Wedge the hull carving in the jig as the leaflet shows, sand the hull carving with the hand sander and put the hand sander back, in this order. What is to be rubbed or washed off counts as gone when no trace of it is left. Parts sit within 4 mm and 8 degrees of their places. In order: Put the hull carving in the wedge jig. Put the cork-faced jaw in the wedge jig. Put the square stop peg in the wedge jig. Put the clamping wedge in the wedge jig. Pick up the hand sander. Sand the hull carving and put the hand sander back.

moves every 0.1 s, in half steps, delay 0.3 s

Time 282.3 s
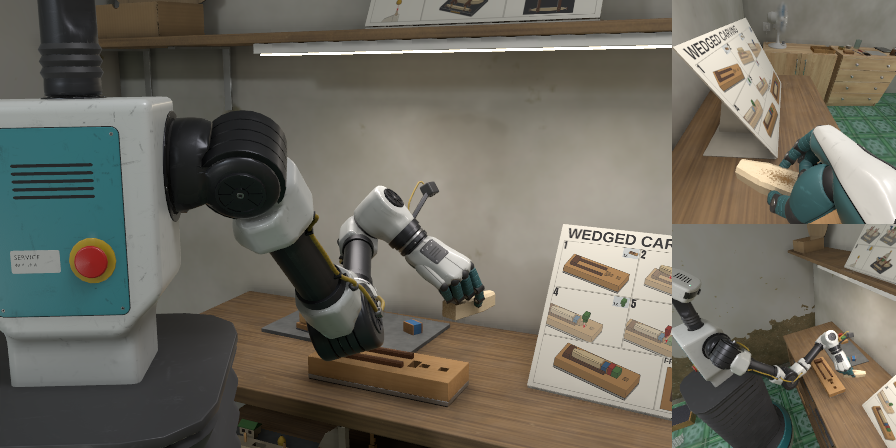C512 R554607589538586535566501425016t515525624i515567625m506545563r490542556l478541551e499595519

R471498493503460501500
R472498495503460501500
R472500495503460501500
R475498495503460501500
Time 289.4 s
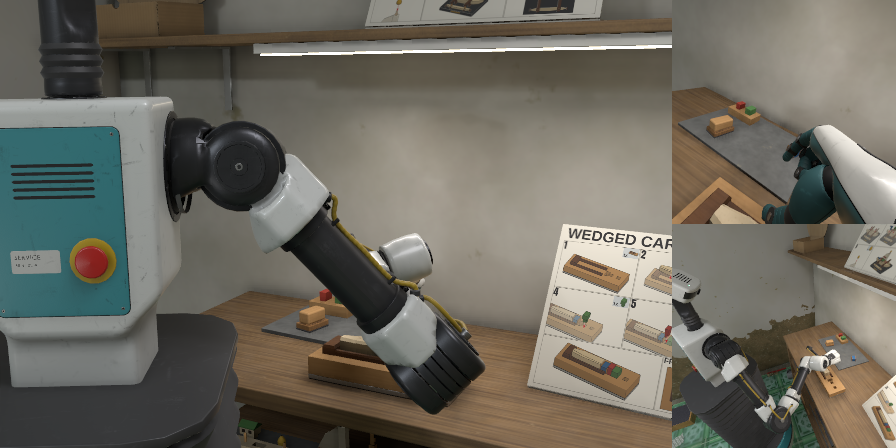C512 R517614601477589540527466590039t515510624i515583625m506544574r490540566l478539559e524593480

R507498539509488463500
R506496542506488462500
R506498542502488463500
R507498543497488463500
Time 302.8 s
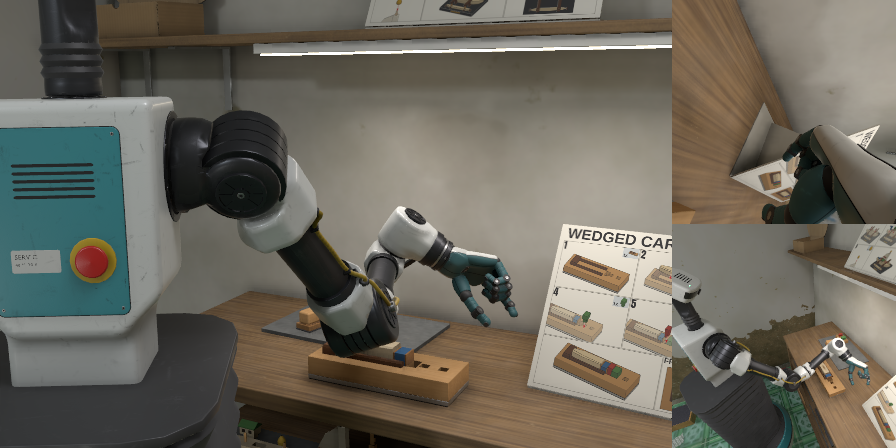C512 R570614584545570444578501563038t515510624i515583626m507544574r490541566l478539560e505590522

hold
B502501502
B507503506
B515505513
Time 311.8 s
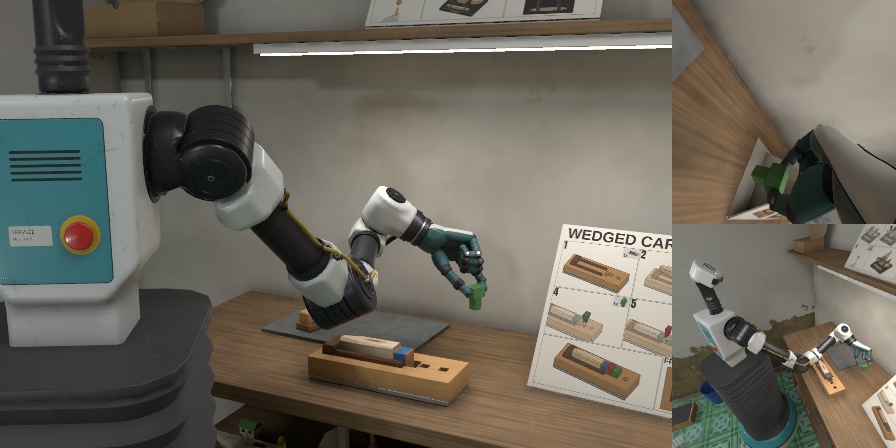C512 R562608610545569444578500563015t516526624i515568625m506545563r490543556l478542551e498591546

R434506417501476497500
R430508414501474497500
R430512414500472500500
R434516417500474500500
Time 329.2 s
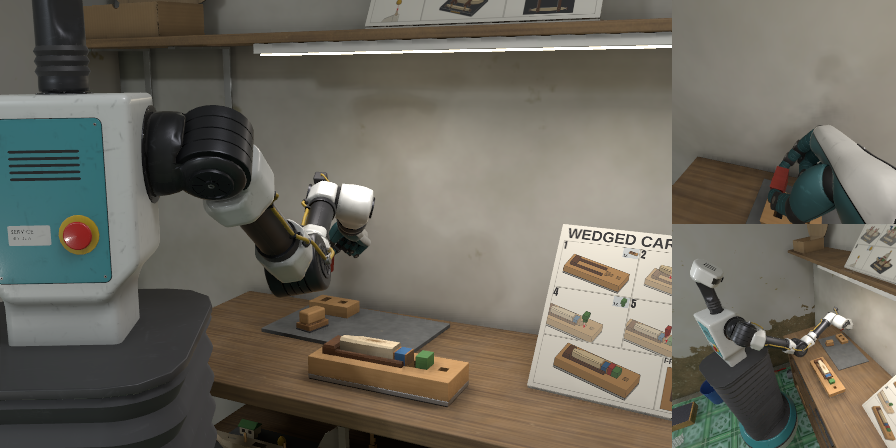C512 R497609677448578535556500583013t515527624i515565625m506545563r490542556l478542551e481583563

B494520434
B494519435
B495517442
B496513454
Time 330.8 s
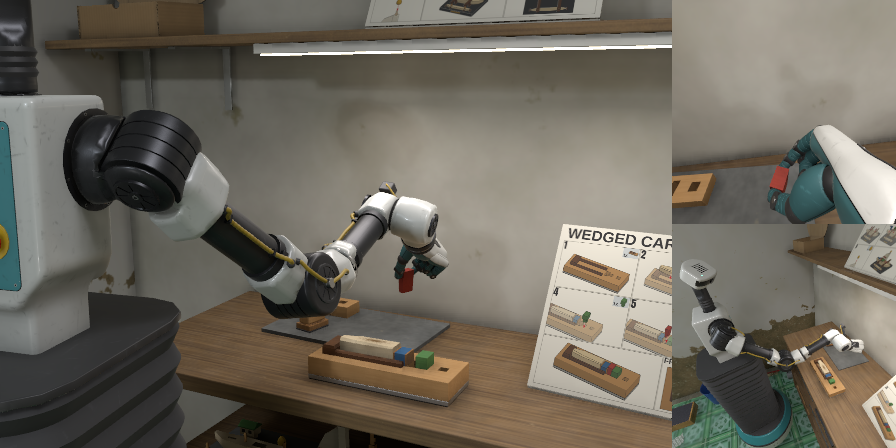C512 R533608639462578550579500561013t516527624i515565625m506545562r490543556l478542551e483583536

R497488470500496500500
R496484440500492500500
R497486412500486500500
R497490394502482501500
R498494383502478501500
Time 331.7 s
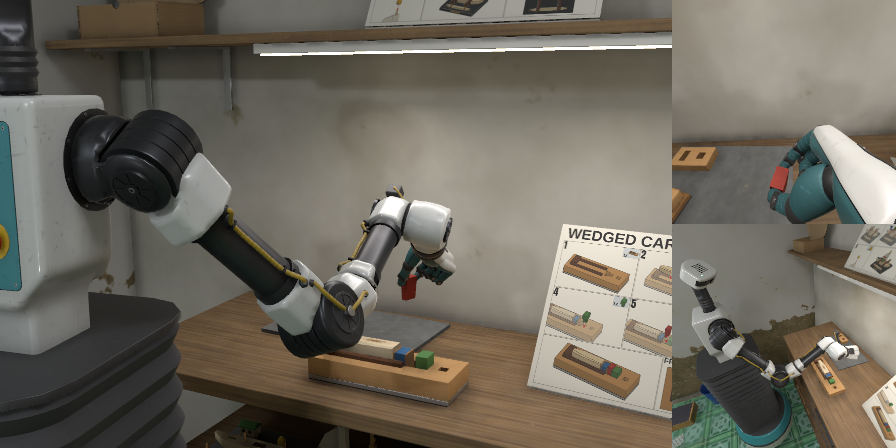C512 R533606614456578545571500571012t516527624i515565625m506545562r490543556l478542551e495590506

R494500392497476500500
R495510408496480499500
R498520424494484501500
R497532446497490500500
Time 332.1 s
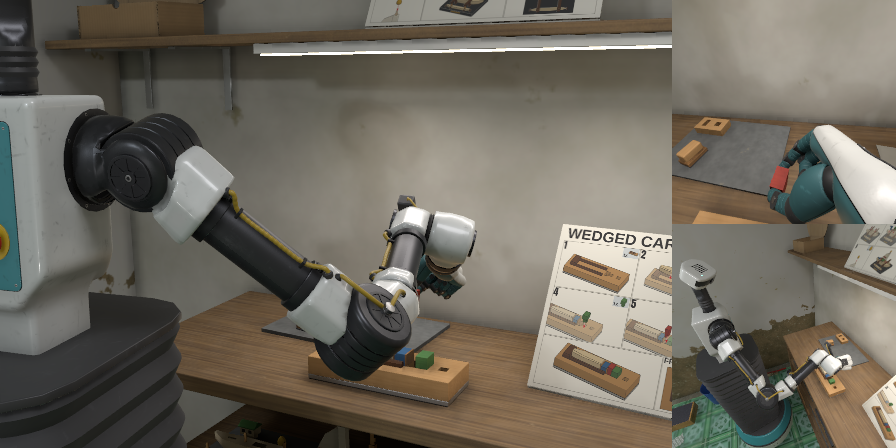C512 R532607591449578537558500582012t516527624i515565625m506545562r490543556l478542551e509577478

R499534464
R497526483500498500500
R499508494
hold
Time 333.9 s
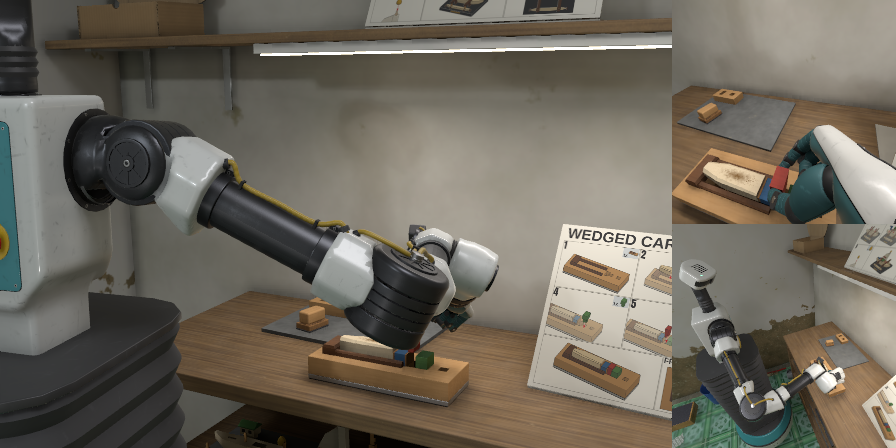C512 R531616576445579529548501587012t516527624i515565625m506545562r490543556l478542551e512567467

R497526500
R497524500
R497520500500500503500
R498516499502500504500
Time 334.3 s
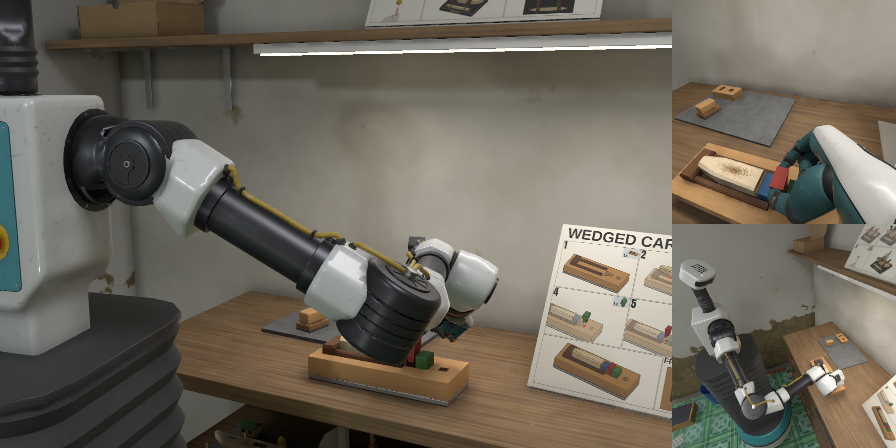C512 R531621576446579529548501588012t516527624i515565625m506545562r490543556l478542551e510572469

R497512500502500504500
R497510500
R497506500
hold
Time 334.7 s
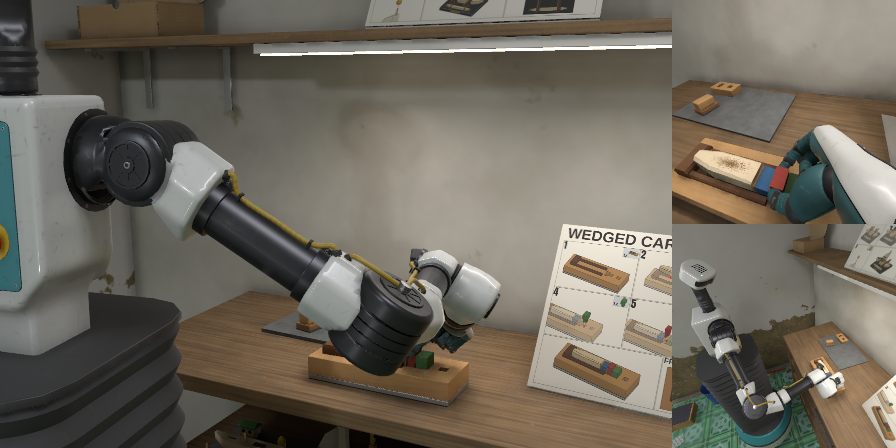C512 R531625576444577530548501588013t516527624i515565625m506545562r490543556l478542551e508575470

R497500500
hold
hold
hold
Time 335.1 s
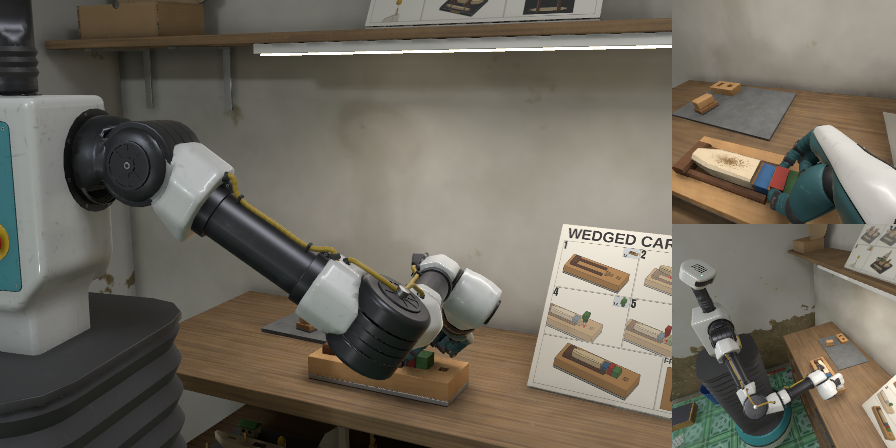C512 R531627576444577530548501588013t516527624i515565625m506545562r490543556l478542551e508576470

Rt500510498i501490498
Rt500504499i500497499
Rt500499500i500501500
Rt500497500i500503500
Rt500496500i500504500
R497494500t501500500i501500500
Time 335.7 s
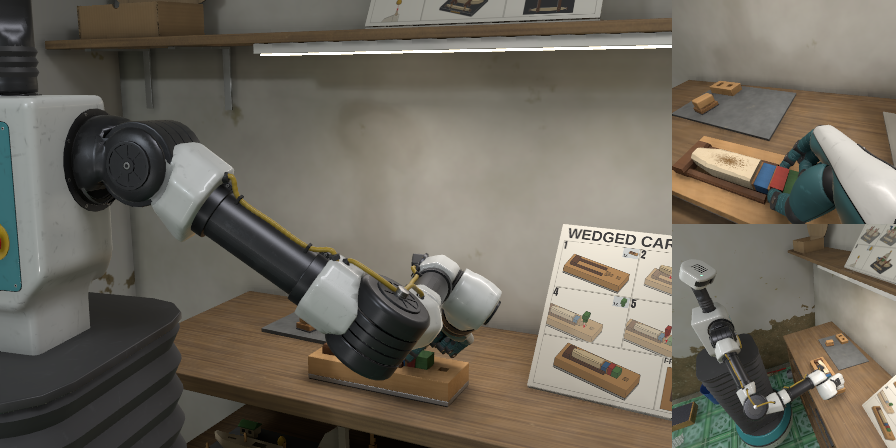C512 R531627576444577530548501588014t516527624i515566625m506545562r490543556l478542551e508576470

R497484500t500494500i500507500m500500502r500499501l500499501
R498474499t500491500i500510500m500499506r500499504l501498504
R498462499t499491500m500500507l500499503
R497456500m500500506r500499507l501498505
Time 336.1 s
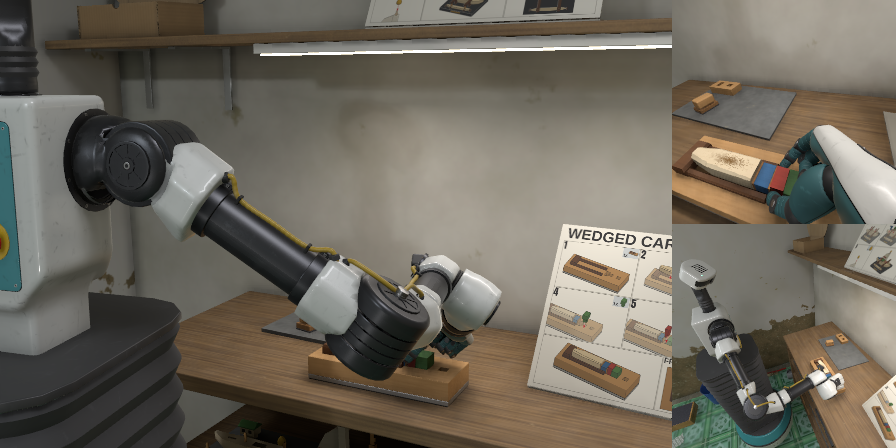C512 R531626576444577530548501588018t516524624i515569625m506545563r490543556l478542551e508576470

R497468500m500500506l500500503
R497486500r500499505l500500503
R497496500r500500502l500500502
Rm500500501
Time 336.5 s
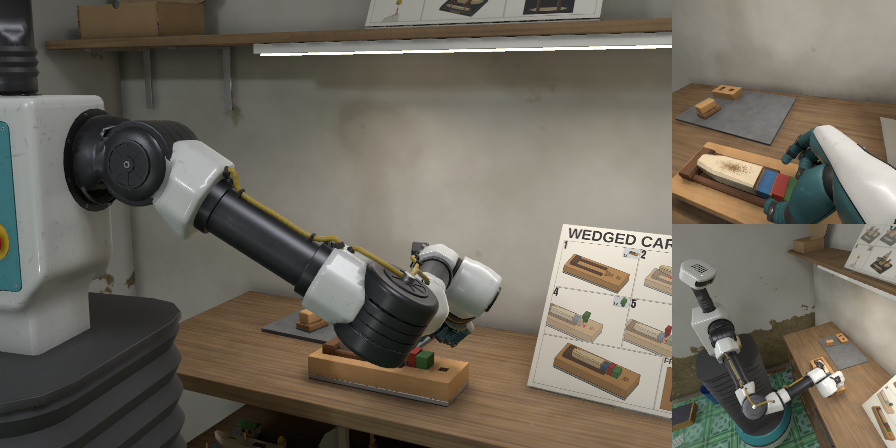C512 R531620576444577530548501588032t515515624i515579625m506544570r490541562l478540556e511570468

Rr500500501
R491486509502496494500t500497500i500503500
R480468525505490486500l501499501
R465460541508484479500i500503500
R456468550512480474500
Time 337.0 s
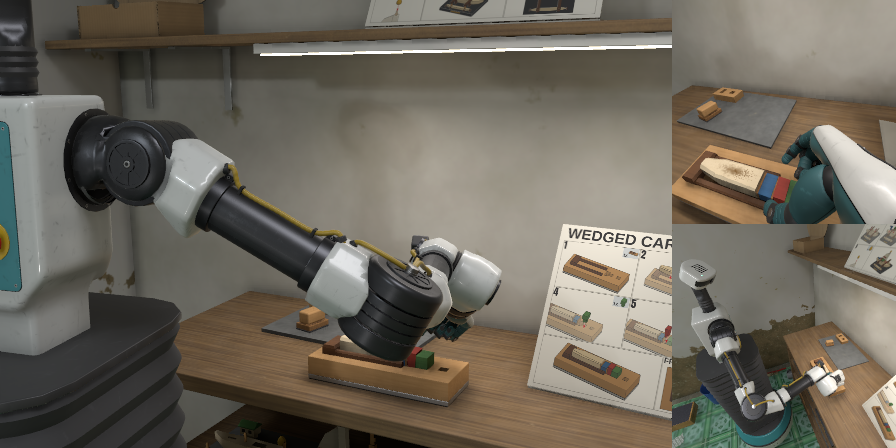C512 R531619576444578530548500588033t515514624i515579625m506544574r490540566l478540559e511570468

R453480552516478472500
R451490554519478470500
R454494553521480471500
R454496553521480471500
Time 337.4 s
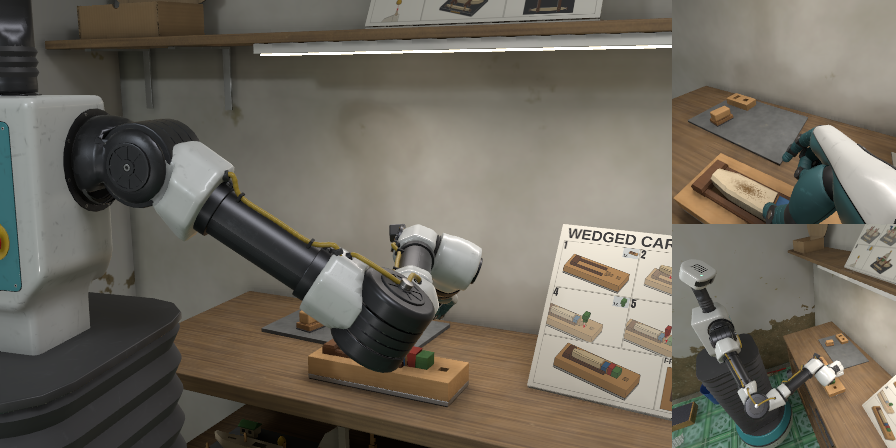C512 R524613585454584529535487593036t515512624i515582625m506544574r490540566l479539559e508578474

R453496555521480471500
R451498554521482471500
R453496555521482471500
R453496552519482470500
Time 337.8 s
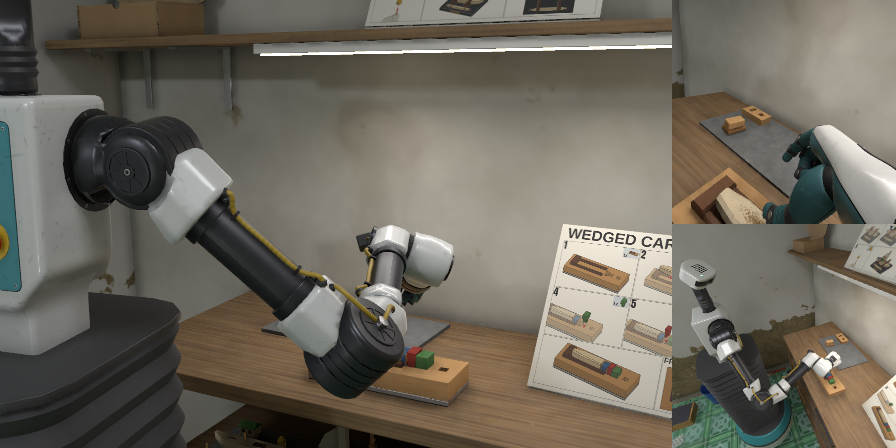C512 R516613596467587536517468593036t515512624i515582625m506544574r490540566l479539559e499590483

R453496552518482468500
R454498550515482466500
R455498552513484465500
R454498550509482464500
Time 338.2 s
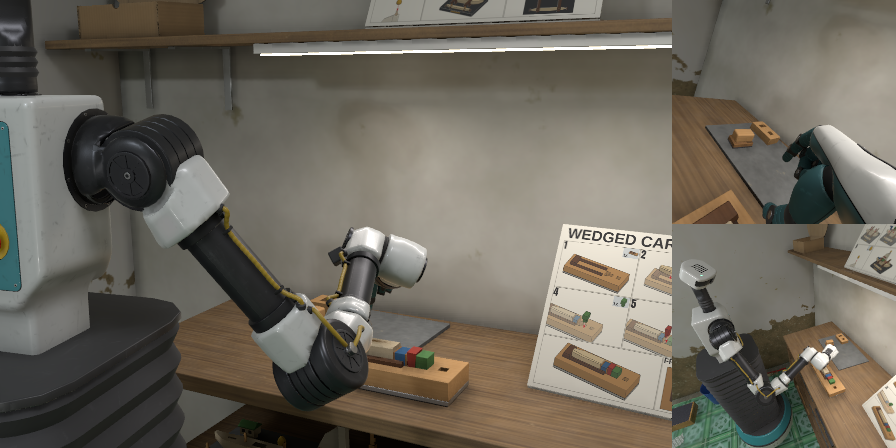C512 R507613608481588544497454589036t515512624i515582625m506544574r490540566l479539559e488598493

R454496550506482465500
R454496550501482464500
R455498552500482463500
R456496550497482463500
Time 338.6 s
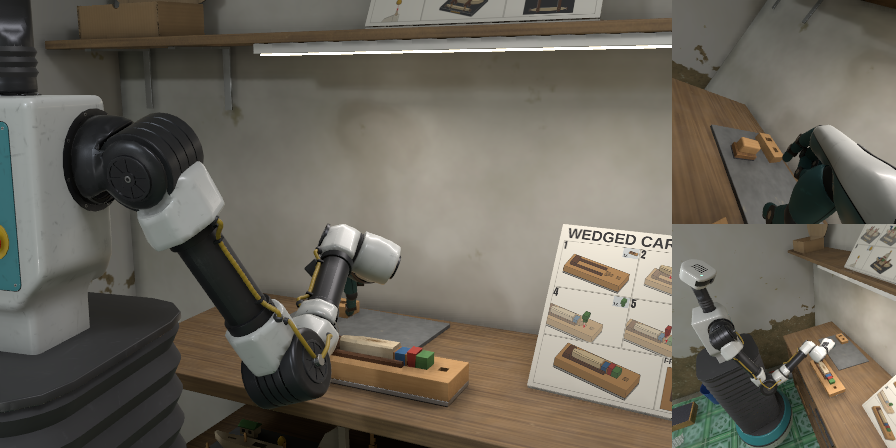C512 R499613618496587548475452584036t515512624i515582625m506544574r490540566l479539559e476603506

R455496552493482465500
R456496550489482467500
R457498553486480468500
R457502553483480468500
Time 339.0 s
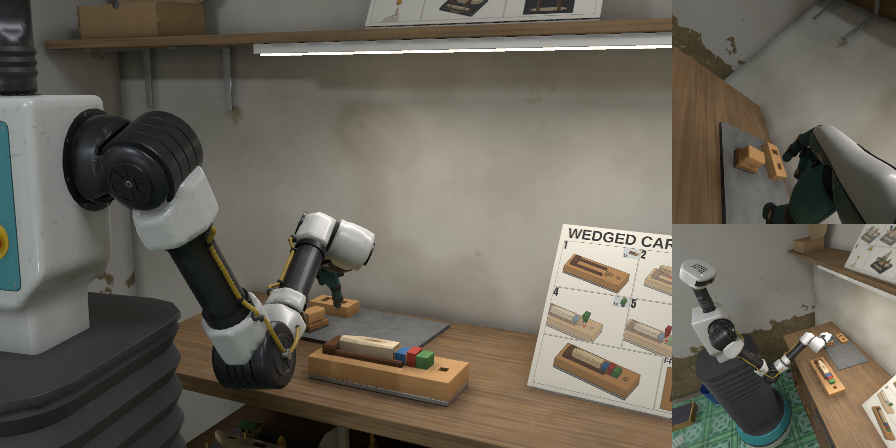C512 R492613629512588547454463581036t515512624i515582625m506544574r490540566l479539559e464603521

R457508556483478468500
R459518554485478469500
R466528550488478472500
R479538536494482474500
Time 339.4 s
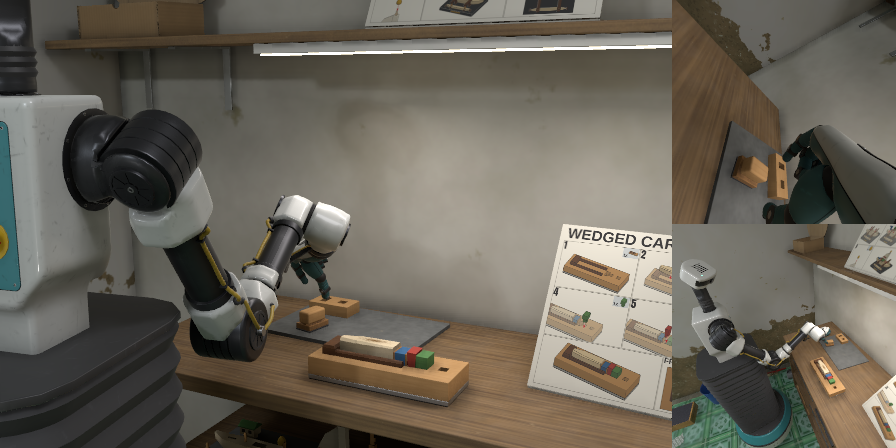C512 R484615639525588540437483575036t515512624i515582625m506544574r490540566l479539559e454596536

R492534521498488482500
R497518508
hold
hold
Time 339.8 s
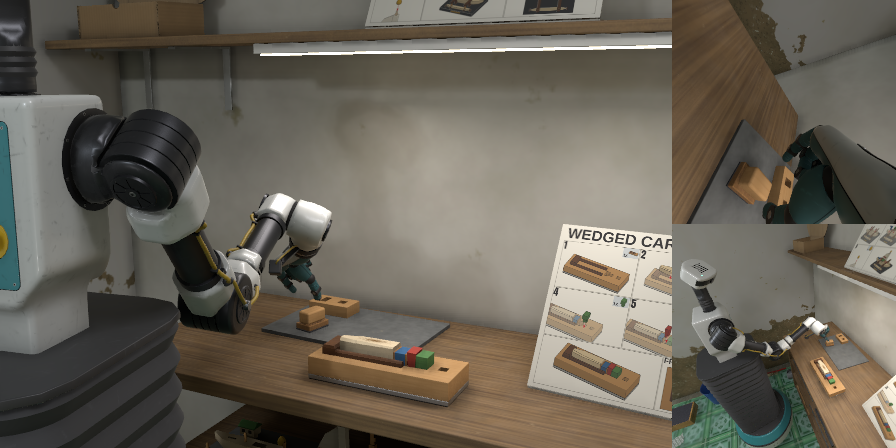C512 R480622647535585539426500567036t515512624i515582625m506544574r490540566l479539559e450591544

hold
R504520505t500501500i500499500
R509542511t500506500i500495500r500500499
R512548514r500500499
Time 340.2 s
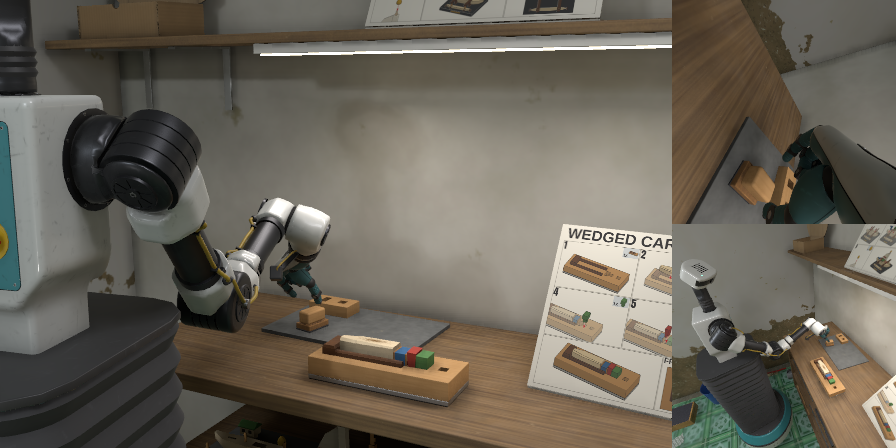C512 R480622648535585539426500567036t515512624i515582625m506544574r490540566l479539559e450591544

R509538511i500495500r500500499
R507528507501500498500t500503500i500495500r500500501
R504518505t500503500i500495500
R500508503t500503500i500496500
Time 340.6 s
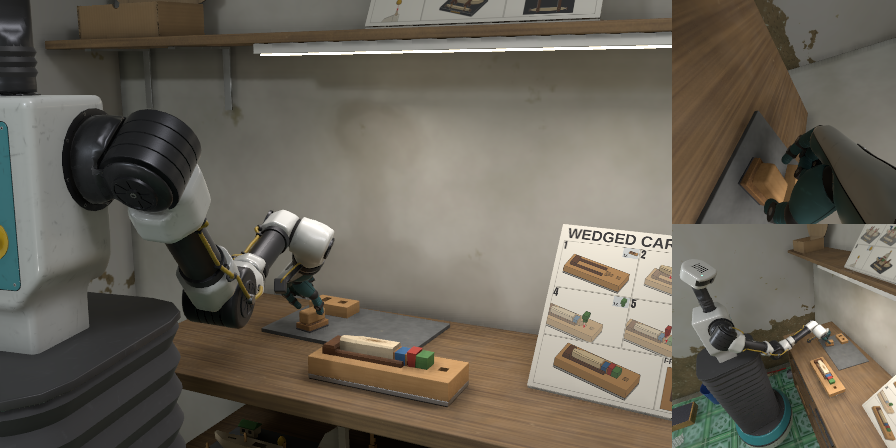C512 R483631650535585539426500567029t515517624i515577625m506544574r490540566l479539559e452589546

Rt500500501i500499500
Rt501507499i501493499m500500499r500500498l500500499
Rt500504500i500496500m500500501r500500499l500501500
Rt500505500i500496500m500500501l500500501
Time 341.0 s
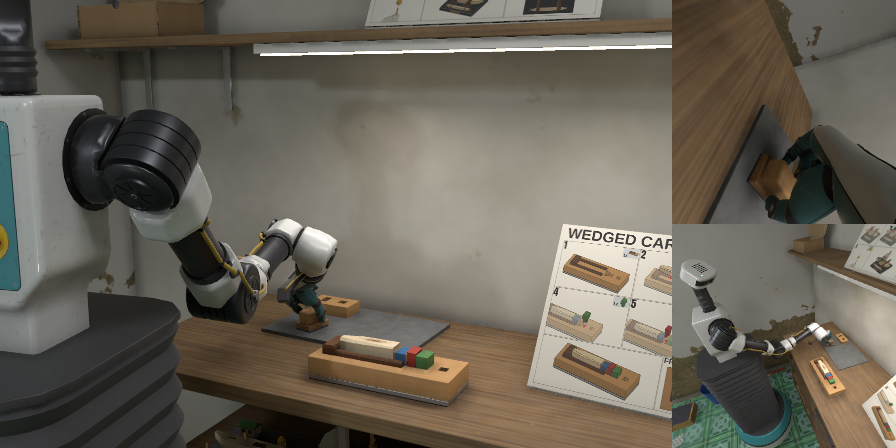C512 R483634651535585539426500567024t515519624i515573625m506544574r490540567l479539560e453588547

Rt499503501i499498501r500500501l500500501
Rt500504500i500496500
Rt499500500i500495500
Rt500505499i500495499m500500499l500500499
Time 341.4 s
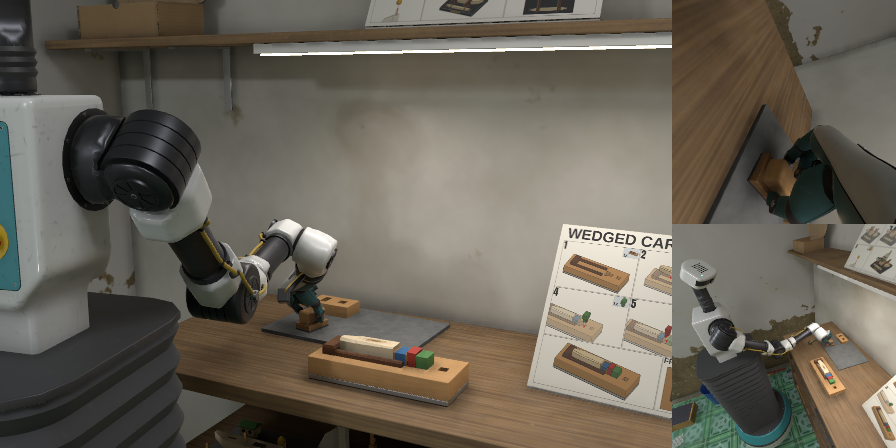C512 R483634651536585539426500567017t515524625i515568625m507544574r490540566l479539560e453588546

Rt501513497i501488497m500500497r500500497l501500498
Rt502522494i503482494l501500497
R498494499i503482494m500500497r500500497
R498488499t502522493i503480493m500500497r500500497l501500497
R498480499m500500497r500500497
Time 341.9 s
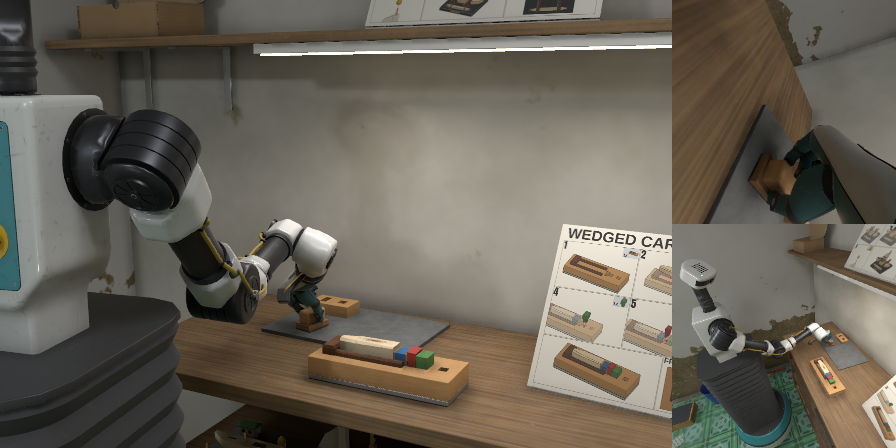C512 R483634651536585539426500567014t515526624i515566625m507544572r490540564l479539558e453588546

R498472499t502521494m500500497r500500497l501500498
R497468498m500500497r500500497l500500498
R497462498
R497462498m500500497r500501497l500501498
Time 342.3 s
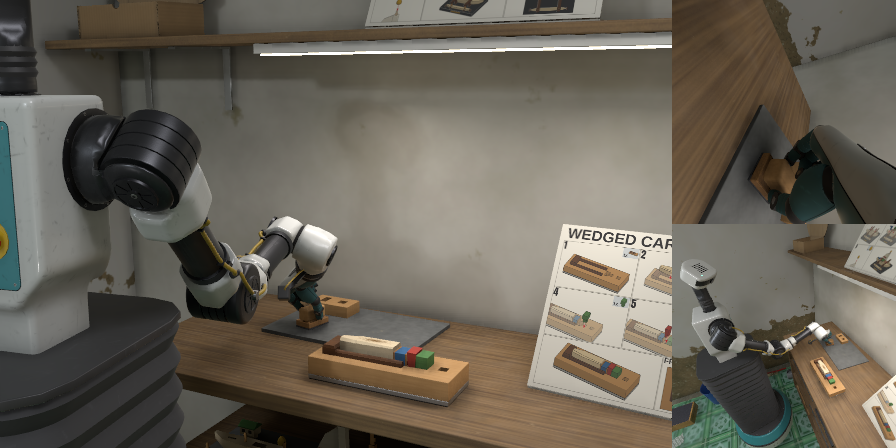C512 R484631651536585539426500567013t515527624i515566625m507544569r490540561l479539555e453588547

R497472500
Rm500500497l500501498
R498494499
Rm500501498r499501499l500501499
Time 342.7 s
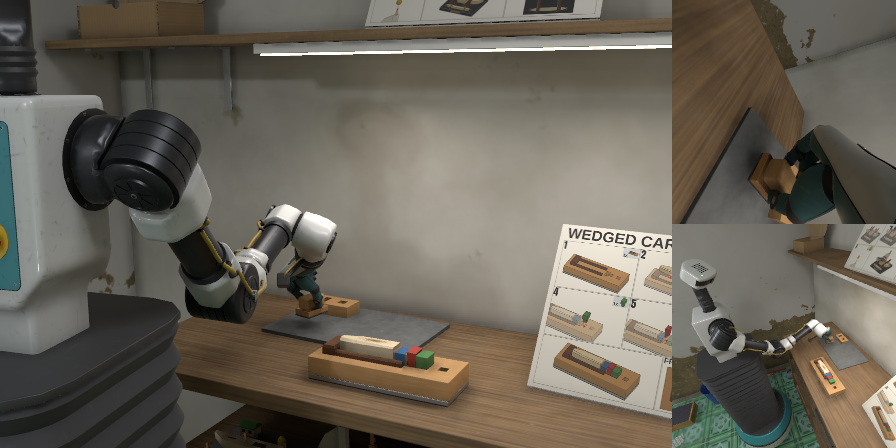C512 R483625651535585540426500567013t515527624i515566625m507544565r490540558l479540553e452588547

hold
R500484493
R507460483500498500500r500502499l500501500
R517446463500496500500
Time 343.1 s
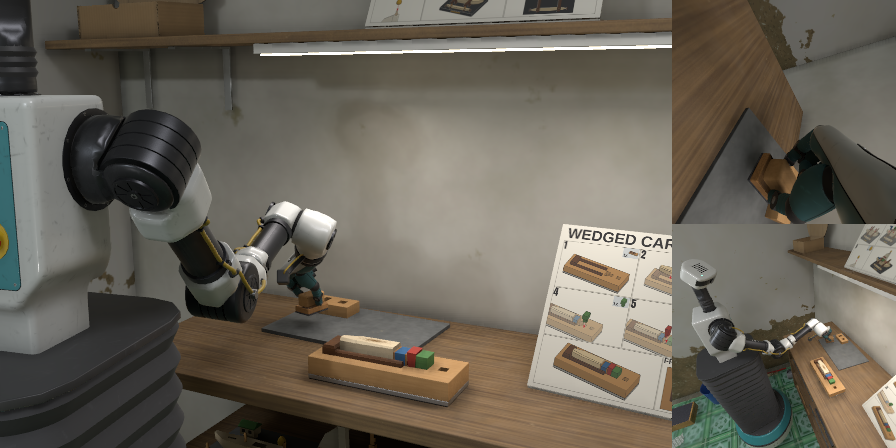C512 R483625651535585539426500567014t515527624i515566625m507545563r490541557l478541551e452588547

R531450436500494500500
R544464416500492500500
R553478403500490500500
R553488400500490503500
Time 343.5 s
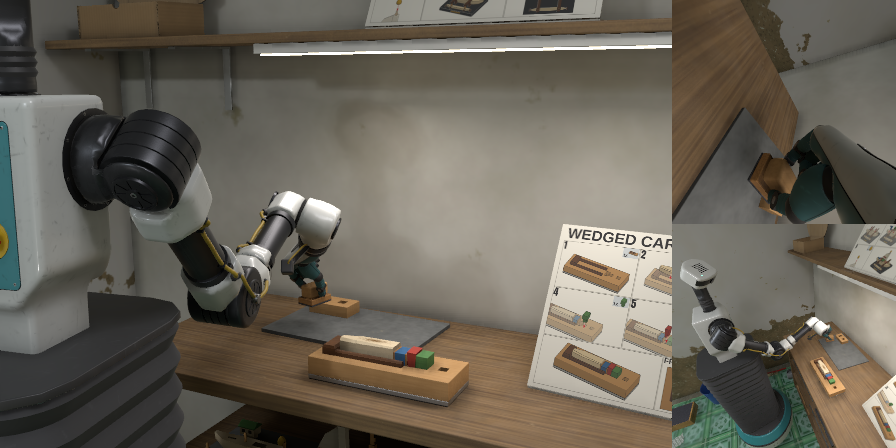C512 R487617645535585540424500565014t515527624i515566625m507545562r490543556l478542551e455591543

R554492398500490503500
R554494401502488501500
R555494399500488500500
R554494398500488500500
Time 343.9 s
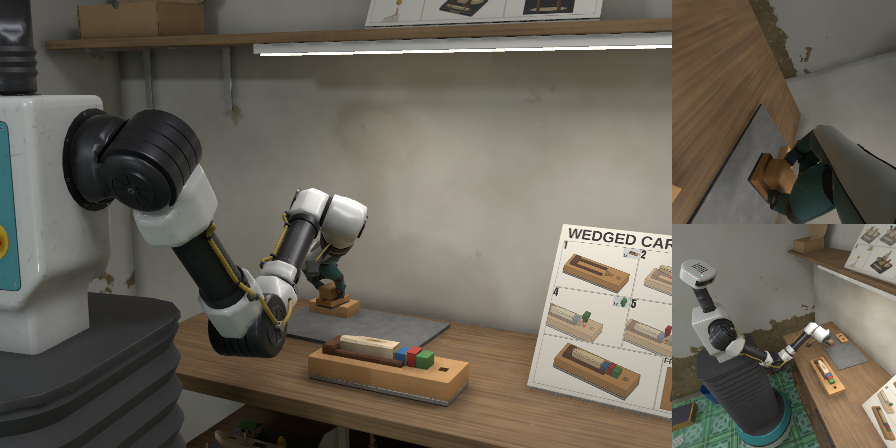C512 R497614625531585543420499560014t515527624i515566625m507545562r490543556l478542551e467598527

R554492398500490500500
R551492401498490499500
R549492405498490499500
R544494416497492500500
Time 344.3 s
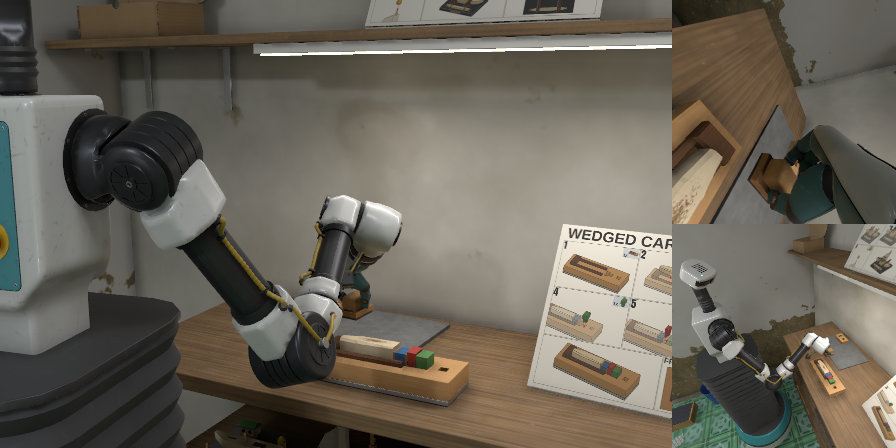C512 R508614605528584546416499554014t515527624i515566625m507545562r490543556l478542551e485598505

R538496427499494502500
R532498439500496500500
R526504450
R517506466500498500500
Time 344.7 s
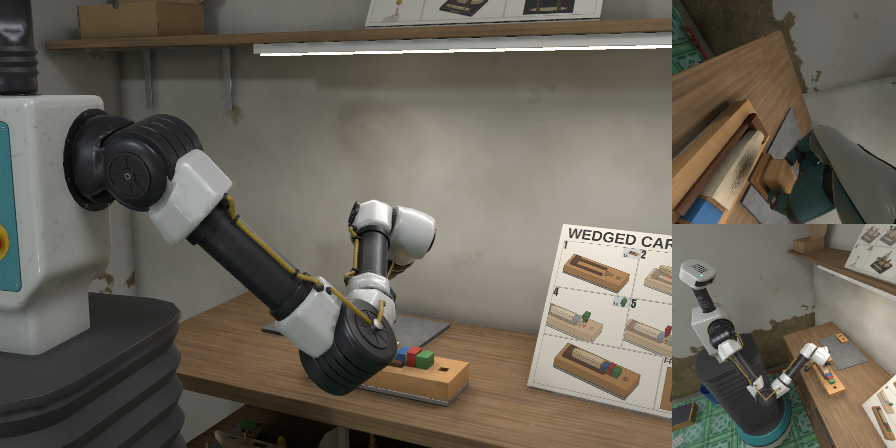C512 R517613588526585546413500549014t515527624i515566625m507545562r490543556l478542551e503585483

R507504483
hold
hold
Rt501521494
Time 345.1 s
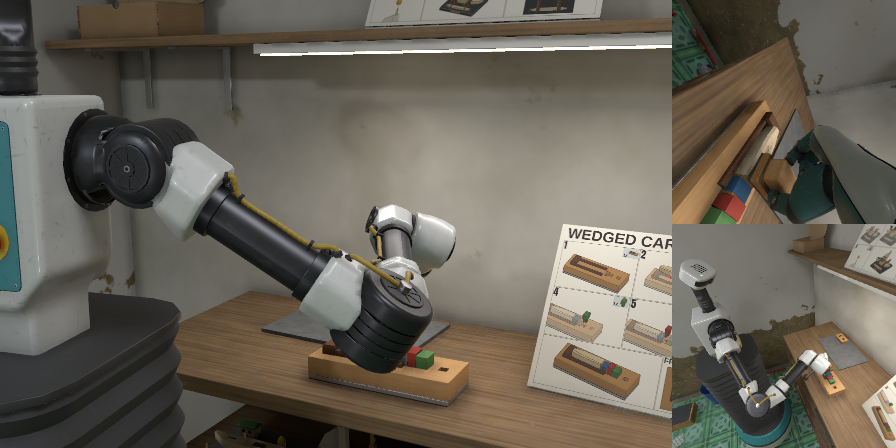C512 R522614580525584547412500548014t515527624i515566625m507545562r490543556l478542551e509575473

hold
R497508500498500499500
R497518500
R497520500
R496514502
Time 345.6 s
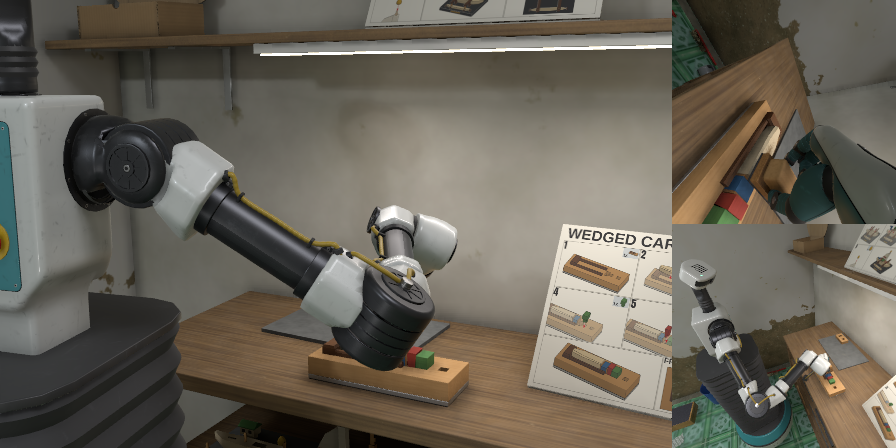C512 R522615580526585547412500548014t515527624i515566625m507545562r490543556l478542551e509575473

R484508508
R468502517
R445500529
R431500537
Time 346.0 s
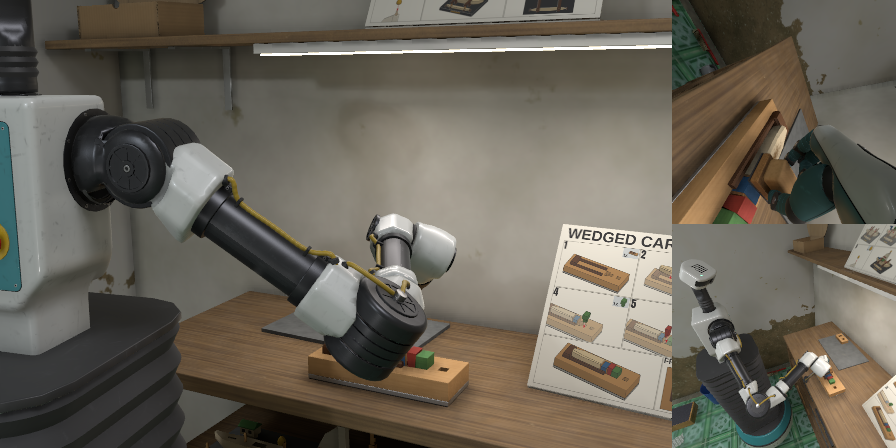C512 R521618581526585547412500548014t514526624i515565625m507545562r490543556l478542551e507579474

R434500536
R452500525
R485500507
R518500488
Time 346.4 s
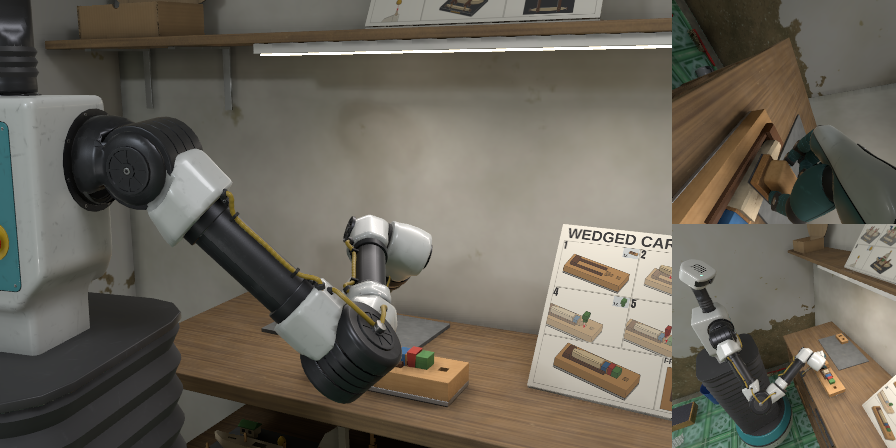C512 R510618587526585547412500548014t514526624i515565625m507545562r490543556l478542551e497591481

R550500472
R567500462
R563500464
R546500474
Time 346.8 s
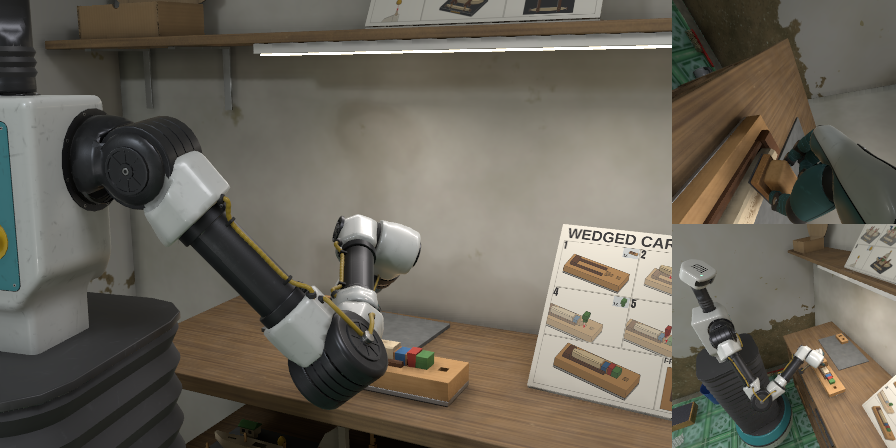C512 R511618586526585547412500548014t513526624i515565625m507545562r490543556l478542551e499589480

R510500493
R479500512
R447500529
R430500538t504522494
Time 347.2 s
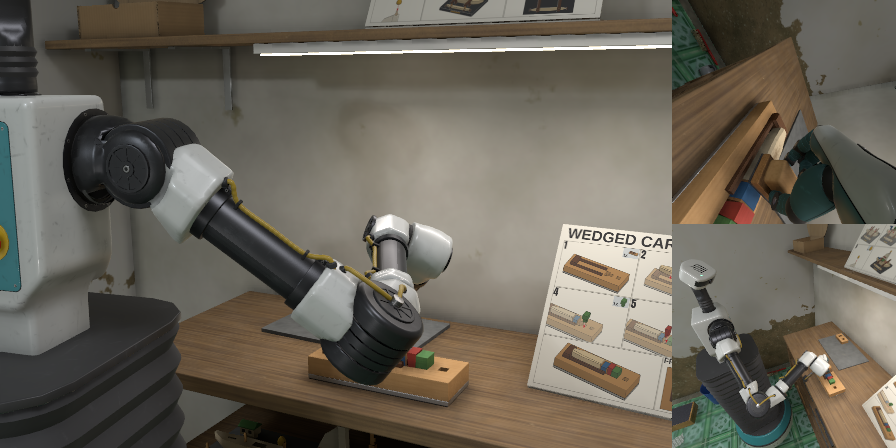C512 R520618581526585547412500548014t514526624i515565625m507545562r490543556l478542551e506579474

R435500535
R452500525
R487500508
R518500488
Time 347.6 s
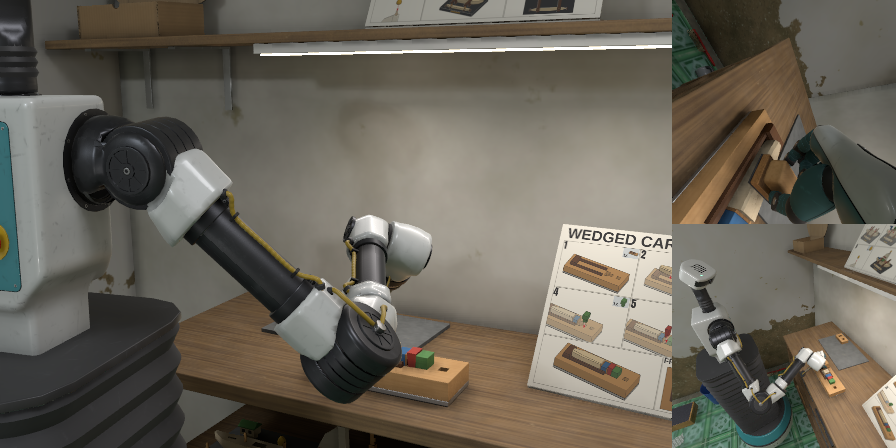C512 R510618587526585547412500548014t514526625i515565625m507545562r490543556l478542551e497591481

R550500472
R567500462
R563500464
R546500474
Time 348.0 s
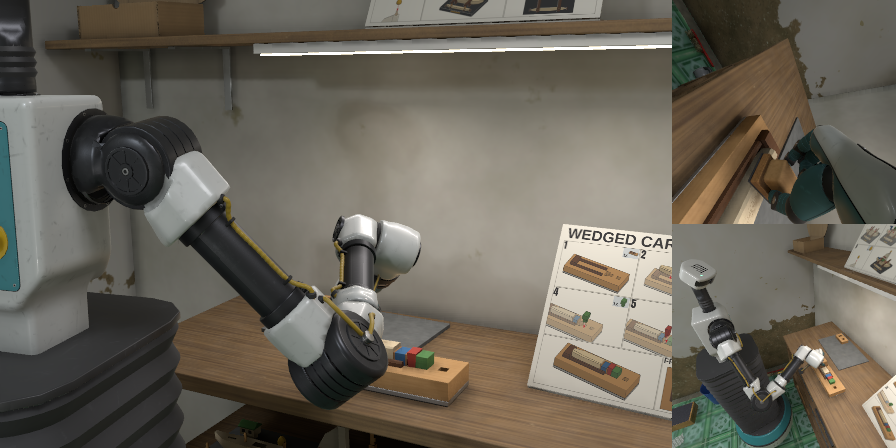C512 R511618586526585547412500548014t514527624i515566625m507545562r490543556l478542551e499589480

R510500493
R479500512
R447500529
R431500537
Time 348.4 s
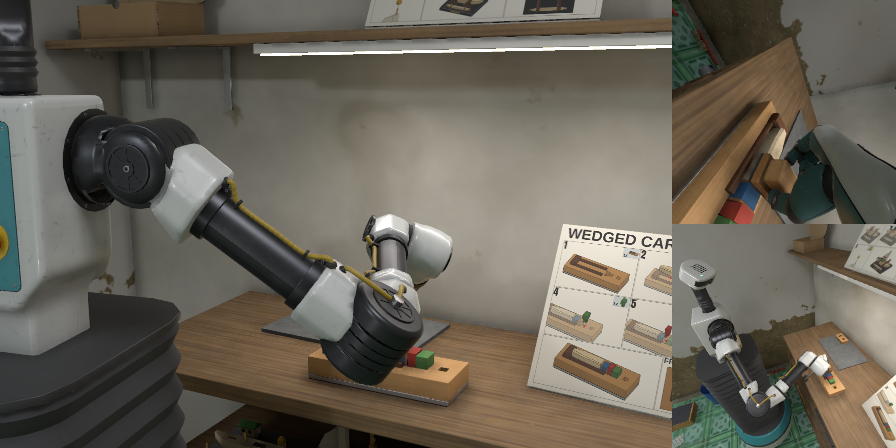C512 R520618581526585547412500548014t514527625i515566625m507545562r490543556l478542551e506579474

R434500536
R451500526
R487500508
R520500490
